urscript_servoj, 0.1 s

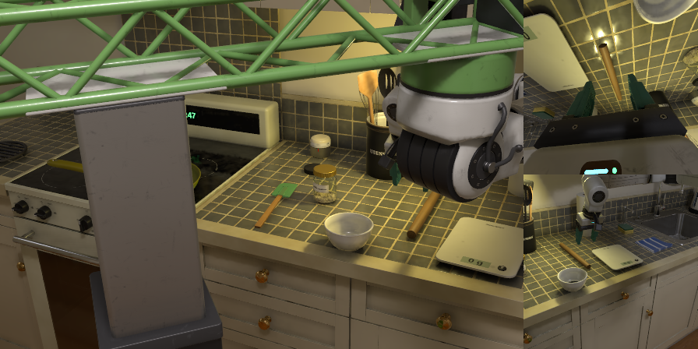R joints -17 87 -96 100 -114 79 -100, 558 478 146, 25 24 -94, -66 76 2, 60. Torso joints 547. Camera -144 -704 783, 26 87 -41, 95 -30 -4
servoj([-0.3049, 1.5170, -1.6814, 1.7398, -1.9933, 1.3814, -1.7512])
rq_move(92)
set_torso([0.547])

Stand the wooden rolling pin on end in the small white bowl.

servoj([-0.2966, 1.4988, -1.7184, 1.7119, -2.0653, 1.3174, -1.8191])
